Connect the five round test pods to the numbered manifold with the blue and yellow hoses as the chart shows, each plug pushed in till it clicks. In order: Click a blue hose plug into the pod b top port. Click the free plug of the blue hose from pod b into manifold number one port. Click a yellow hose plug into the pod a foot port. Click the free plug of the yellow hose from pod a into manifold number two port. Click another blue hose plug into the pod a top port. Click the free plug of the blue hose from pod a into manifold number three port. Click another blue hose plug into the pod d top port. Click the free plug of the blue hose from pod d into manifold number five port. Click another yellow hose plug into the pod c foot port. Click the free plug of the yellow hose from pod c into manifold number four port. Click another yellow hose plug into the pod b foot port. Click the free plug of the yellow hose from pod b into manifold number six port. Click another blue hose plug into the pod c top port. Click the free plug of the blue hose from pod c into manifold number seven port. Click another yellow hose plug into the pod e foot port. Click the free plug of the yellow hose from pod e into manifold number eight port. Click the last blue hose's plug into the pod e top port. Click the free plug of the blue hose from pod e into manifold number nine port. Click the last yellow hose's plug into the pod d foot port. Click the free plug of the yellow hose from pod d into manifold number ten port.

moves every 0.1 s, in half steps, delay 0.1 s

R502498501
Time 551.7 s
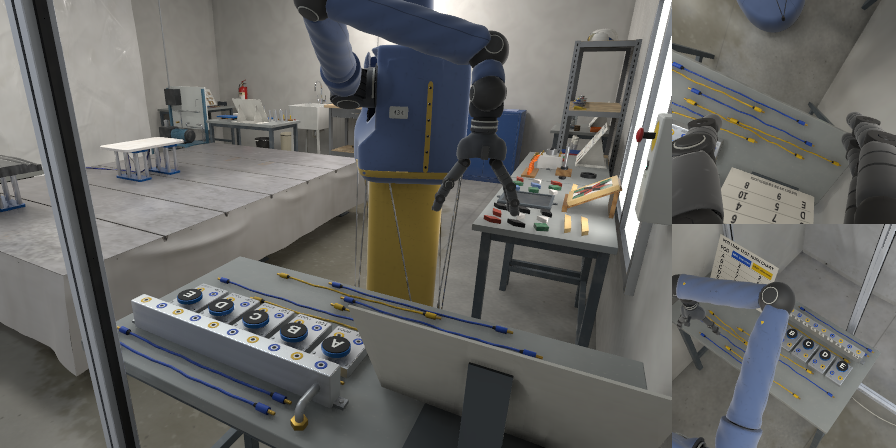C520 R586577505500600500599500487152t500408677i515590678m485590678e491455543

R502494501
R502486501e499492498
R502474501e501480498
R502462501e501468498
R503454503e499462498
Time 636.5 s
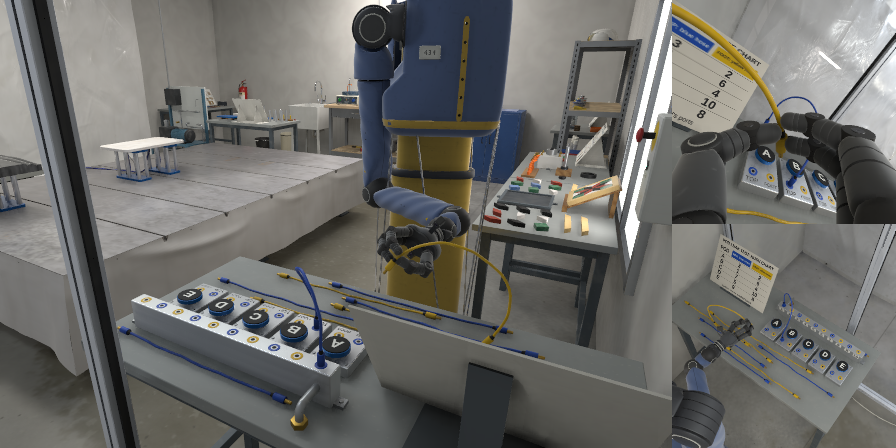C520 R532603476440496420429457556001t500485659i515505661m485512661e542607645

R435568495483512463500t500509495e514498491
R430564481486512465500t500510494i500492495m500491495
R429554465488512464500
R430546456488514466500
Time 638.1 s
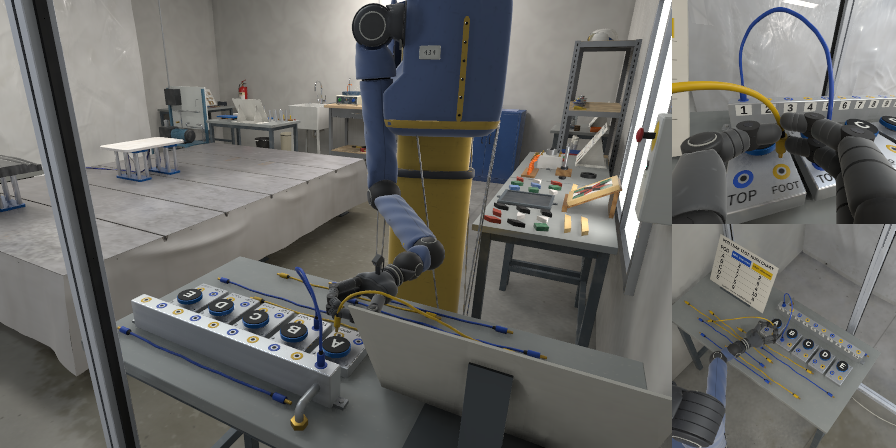C520 R502626462430510430429500571001t500485659i515505661m485512661e546606629

R504498507506500494500e498500501
R508500510511500488500
R508502512514500485500
R508504512513500487500
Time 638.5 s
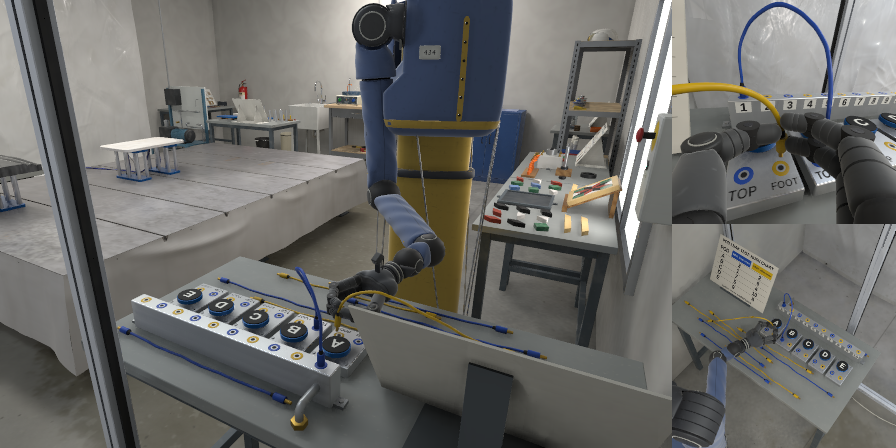C520 R503627463430518430429500571001t500485659i515505661m485512661e547606630

R504504507508500491500t500506497m500494497
R501506502
R497506497
R497506497
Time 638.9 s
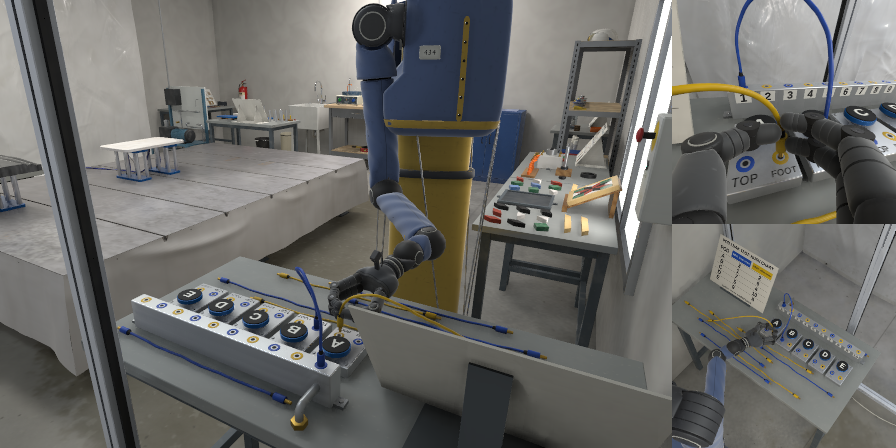C520 R503629464431524431429501571001t500485660i515505661m485512661e548606630

R499504498
R500504500
R503506501
R503506501
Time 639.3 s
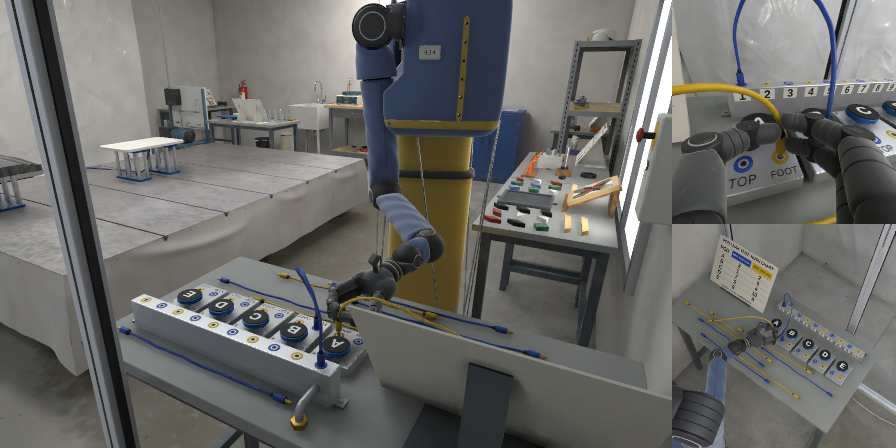C520 R502630463431524431429501571001t500485660i515505661m485512661e548606630

hold
hold
Rt500507496i500495497m500494497
Rt500508495m500493496
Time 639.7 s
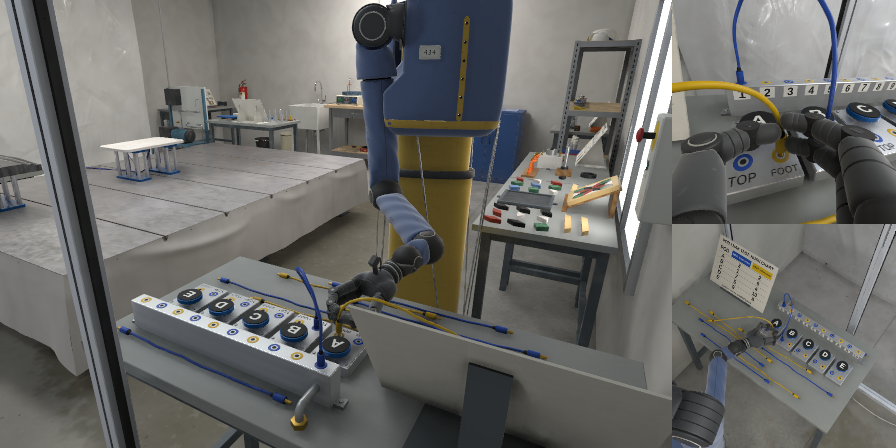C520 R503631463431524431429501571001t500485660i515505661m485512661e548606630

R503500501t500509495i500493496m500492496
R503504503t500510494
R504510505i500492495m500491495
R503512503
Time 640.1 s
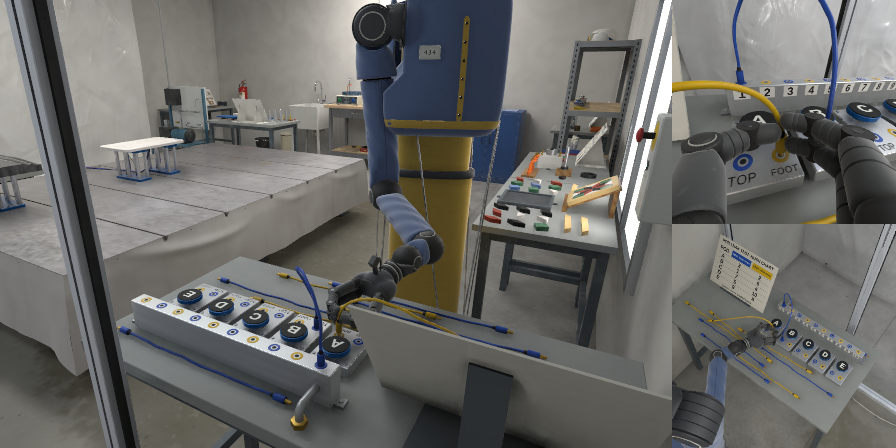C520 R503631463431524431429501571000t500485660i515505661m485512661e548606630

R500514500
R503514501502500499500
R506518506
R504522505
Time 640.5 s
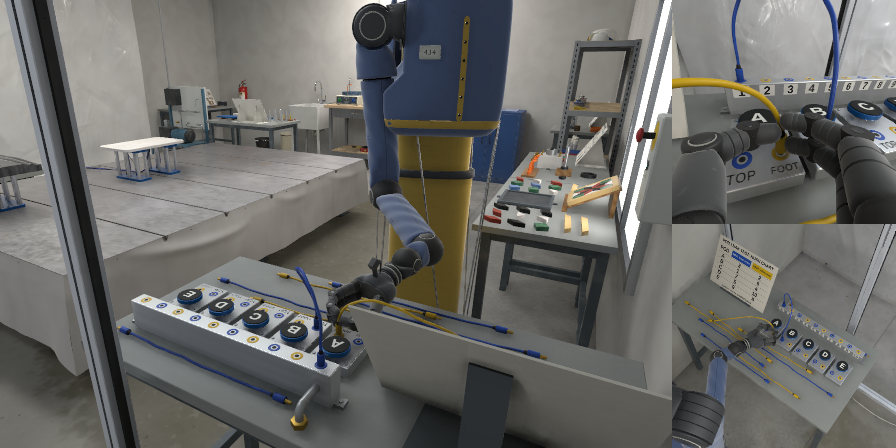C520 R503633463431524431429501571000t500485659i515504661m485512661e548606630

R501524504
R501518502
hold
R501508504
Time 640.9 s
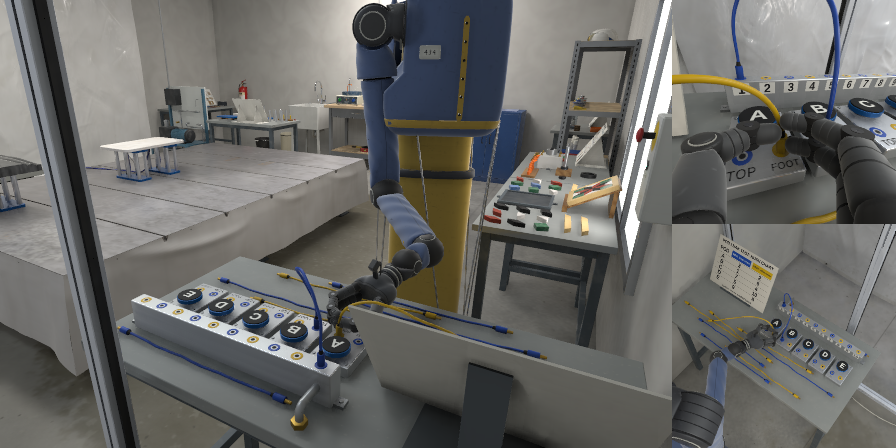C520 R503634463431524431429501571000t500486659i515504661m485512661e548606629

R501500504e494502500
R501496504
hold
R503498503
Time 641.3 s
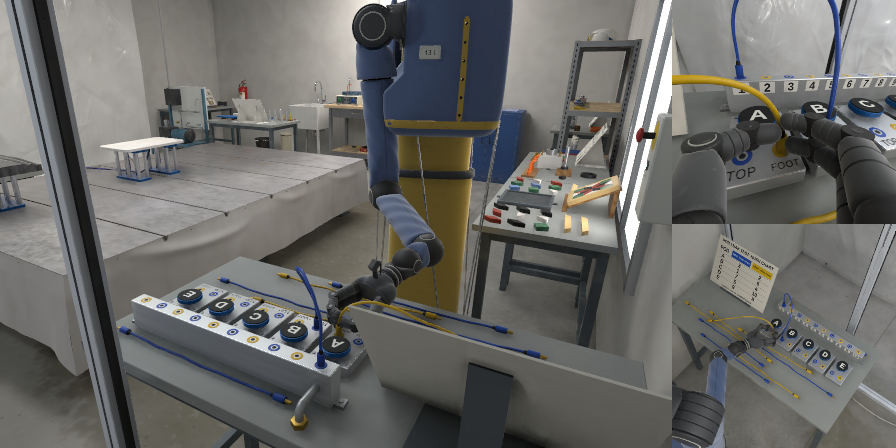C520 R503634463432525432429501571000t500486659i515504661m485512661e547606630

R503500503
hold
hold
Rt500508495i500495496m500493496
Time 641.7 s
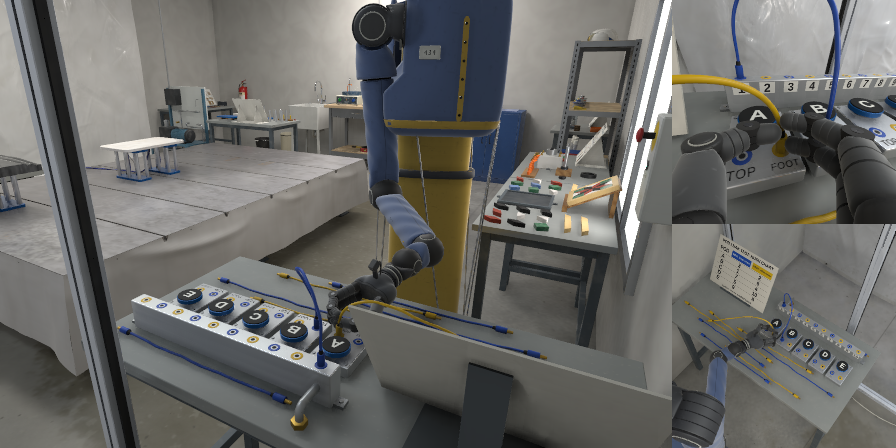C520 R503634463431525431429501571000t500486659i515505661m485512661e547606630

Rt500501498i500504498m500500498
R503500503t500493500i500514499m500508499
R504500505t500491499i500517499m500510499
R506498506t500490500i500515500m500510500
R509498508i500508500
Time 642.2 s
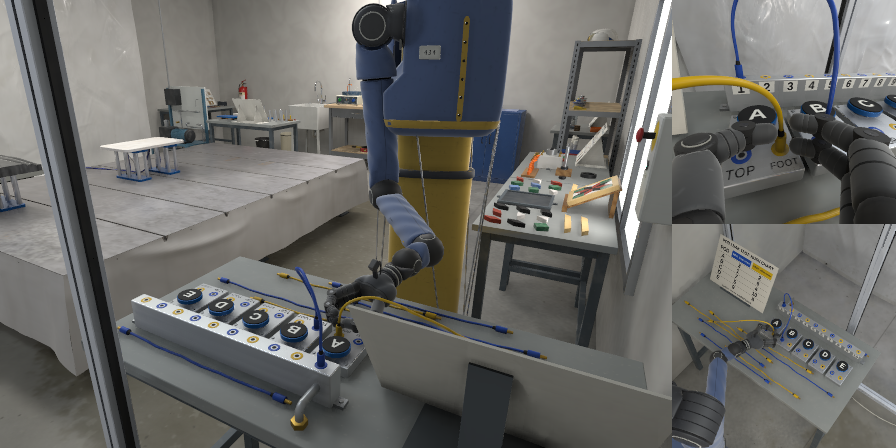C520 R503634464431525432429501571020t500478658i515520660m485521660e548606630

R518492515t500498500i500502500
R527486525
R539474535498496494500t500501500
R545468540495490485500
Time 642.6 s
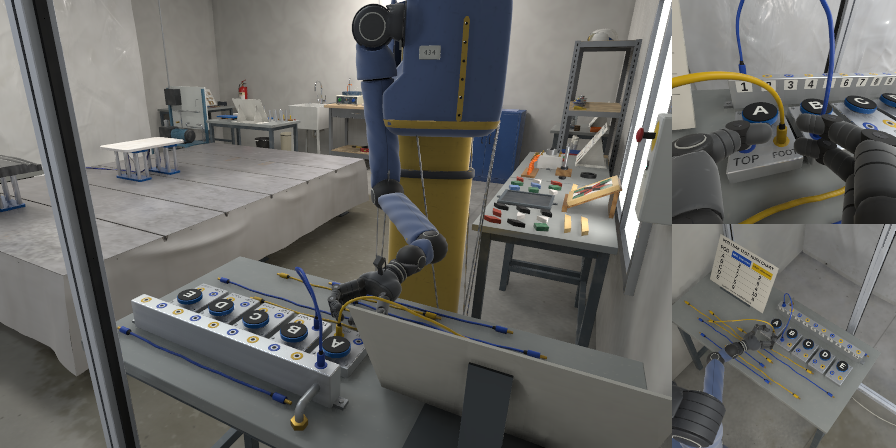C520 R508631468433526431429502570025t500475658i515523660m485523660e550606635

R538468536494486477500e486504566
R527470525492482471500
R520470516492480469500
R520468514491478467500
